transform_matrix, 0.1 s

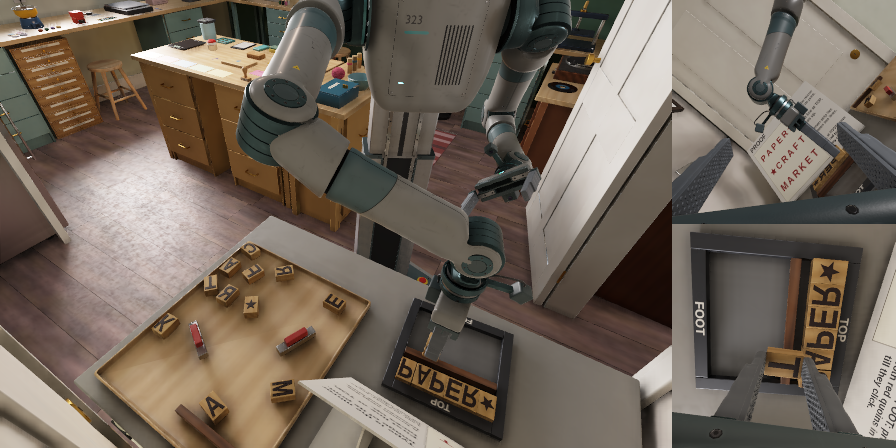R 609 -17 916, 0 -1 -100, 87 -49 1, 44. L 360 129 1059, 83 -54 15, -32 -67 -67, 128. Base. Camera 968 -223 1530, -75 1 -66, 0 100 2
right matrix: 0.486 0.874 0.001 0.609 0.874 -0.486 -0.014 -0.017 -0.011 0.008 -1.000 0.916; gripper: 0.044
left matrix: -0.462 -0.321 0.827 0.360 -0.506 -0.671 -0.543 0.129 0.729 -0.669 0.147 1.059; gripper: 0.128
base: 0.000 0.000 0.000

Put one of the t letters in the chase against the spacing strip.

right matrix: 0.436 0.900 0.007 0.609 0.900 -0.436 -0.003 0.040 0.000 0.008 -1.000 0.906; gripper: 0.034
left matrix: -0.462 -0.322 0.826 0.360 -0.506 -0.670 -0.544 0.129 0.729 -0.669 0.147 1.059
